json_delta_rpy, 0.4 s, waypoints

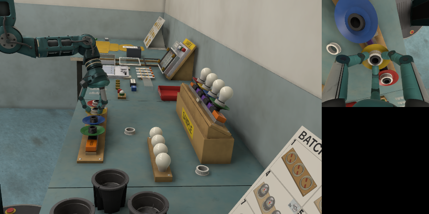R 369 75 872, 0 0 -100, -71 70 0, 33, tips 0 -26 151, 22 13 151, -21 12 151. Base. Camera 643 -1067 1318, -2 94 -34, 100 5 7

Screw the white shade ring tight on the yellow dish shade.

{"arm": {"position": {"x": -0.5, "y": -0.6, "z": 0.0}, "rotation": {"roll": 0.0, "pitch": -0.4, "yaw": 6.0}, "grip": 0.13, "thumb": {"thumb_x": 0.0, "thumb_y": 17.2, "thumb_z": -7.6}, "index": {"index_x": -21.4, "index_y": -13.2, "index_z": -11.2}, "middle": {"middle_x": 20.4, "middle_y": -11.9, "middle_z": -10.9}}}
